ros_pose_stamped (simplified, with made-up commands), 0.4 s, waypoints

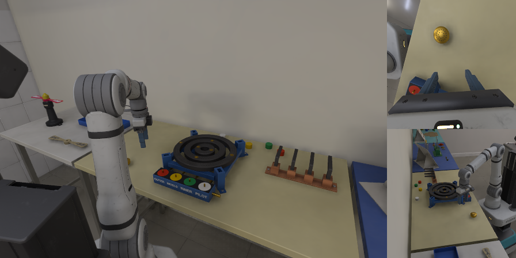R 474 94 106, 0 -1 -100, 98 22 -1, 66. Base. Camera -313 -282 560, 88 17 -43, 17 -98 -4
pose: {position: {x: 0.4739, y: 0.0943, z: 0.1063}, orientation: {x: 0.625, y: 0.781, z: -0.006, w: 0.002}}
gripper: {position: 0.0664}
base: {forward: 0.0000, left: 0.0000, turn_left: 0.000}

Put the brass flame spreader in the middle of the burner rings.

pose: {position: {x: 0.4328, y: 0.1787, z: 0.0772}, orientation: {x: 0.580, y: 0.815, z: -0.005, w: -0.002}}
